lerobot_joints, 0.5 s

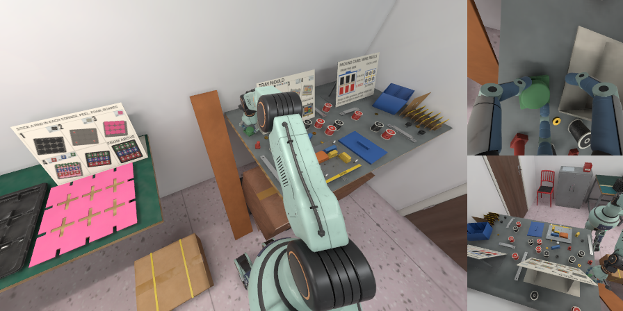R joints 15 57 59 -14 41 103, 673 -236 860, 23 -25 -94, -33 -93 17, 61, tips 0 -33 146, 39 22 146, -32 18 148. Torso joints 278. Base. Head -25 52. Camera 41 178 1521, 56 -26 -79, -42 -91 0
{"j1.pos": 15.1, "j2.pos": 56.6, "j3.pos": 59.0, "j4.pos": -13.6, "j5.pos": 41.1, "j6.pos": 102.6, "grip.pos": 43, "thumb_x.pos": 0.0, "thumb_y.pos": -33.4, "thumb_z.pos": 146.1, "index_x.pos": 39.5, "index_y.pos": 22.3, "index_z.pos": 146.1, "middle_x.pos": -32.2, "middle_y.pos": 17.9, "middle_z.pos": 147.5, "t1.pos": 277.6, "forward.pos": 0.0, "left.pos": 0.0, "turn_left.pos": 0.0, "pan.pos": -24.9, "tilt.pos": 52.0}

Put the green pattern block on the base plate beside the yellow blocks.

{"j1.pos": 15.0, "j2.pos": 50.7, "j3.pos": 71.4, "j4.pos": -15.6, "j5.pos": 35.0, "j6.pos": 105.1, "grip.pos": 32, "thumb_x.pos": 0.0, "thumb_y.pos": -26.2, "thumb_z.pos": 144.3, "index_x.pos": 40.6, "index_y.pos": 22.9, "index_z.pos": 146.1, "middle_x.pos": -25.6, "middle_y.pos": 10.6, "middle_z.pos": 145.5, "t1.pos": 277.6, "forward.pos": -0.1, "left.pos": -0.1, "turn_left.pos": 0.0, "pan.pos": -25.0, "tilt.pos": 51.9}
